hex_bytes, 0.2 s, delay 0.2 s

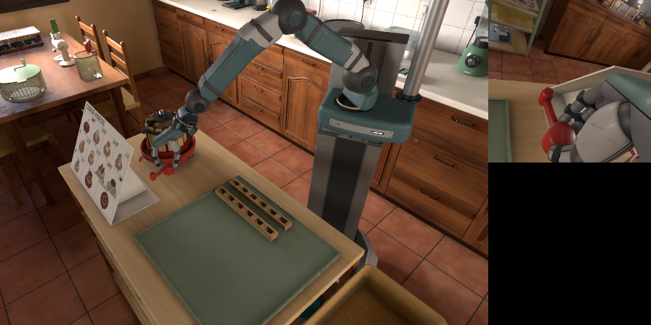R -264 691 848, 0 98 -21, -100 0 0, 25, tips 15 26 124, 22 67 126, 4 65 125. Base. Camera 1715, -1 63 78, 100 2 0

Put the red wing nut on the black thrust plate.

64A84D6497BB8088CBE47800800800800800800800800800800800800
